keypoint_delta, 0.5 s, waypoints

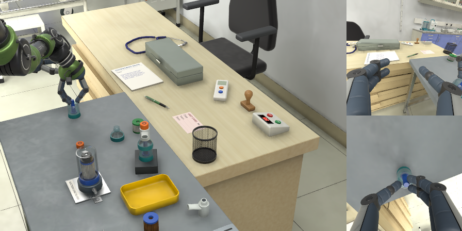R -370 907 1559, -7 100 1, -99 -7 -14, 12, tips 0 -14 145, 12 14 146, -12 15 146. L -426 866 1742, 97 21 13, 13 0 -99, 61, tips 0 40 145, 12 -38 147, -12 -38 147. Camera 976, -1 53 85, 100 1 0

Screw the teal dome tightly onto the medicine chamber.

R500488499505500499496500498t500498500i500502500m500501500 L500500500501500495500500504t500501500i500500500m500500500
